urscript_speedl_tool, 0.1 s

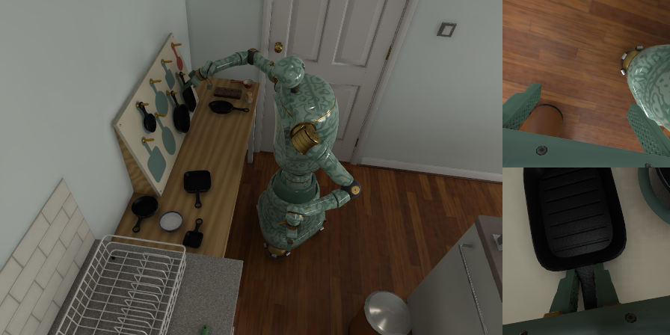R -336 1222 1759, -74 66 11, -16 -1 -99, 19. L 248 1522 935, -2 100 0, 9 0 100, 110. Base. Camera 2218, 3 73 68, 100 -4 0

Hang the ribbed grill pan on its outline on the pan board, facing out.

speedl(in_tool([-0.001, 0.000, 0.022, 0.00, 0.00, 0.00]), a=5) # right
rq_move(254) # right
speedl(in_tool([0.000, 0.000, 0.000, 0.00, 0.00, 0.00]), a=5) # left
rq_move(0) # left
set_base([0.000, 0.000, 0.00])
